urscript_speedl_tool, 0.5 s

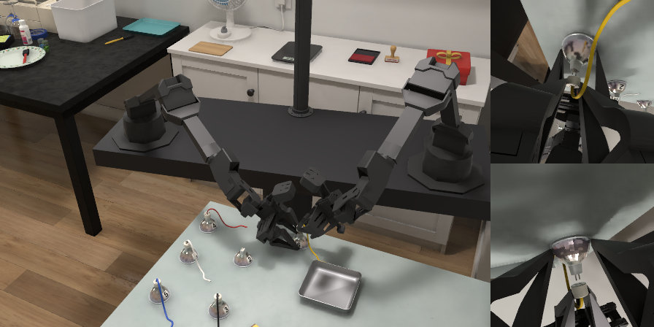R 102 898 974, 75 63 -20, 26 0 97, 48. L 110 848 971, -60 70 40, -56 -1 -83, 16. Camera 914, -2 56 83, 100 3 0

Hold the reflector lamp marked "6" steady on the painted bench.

speedl(in_tool([0.001, 0.000, 0.000, 0.00, 0.00, 0.00]), a=5) # right
rq_move(106) # right
speedl(in_tool([0.008, -0.002, 0.006, 0.00, 0.00, -0.01]), a=5) # left
rq_move(232) # left
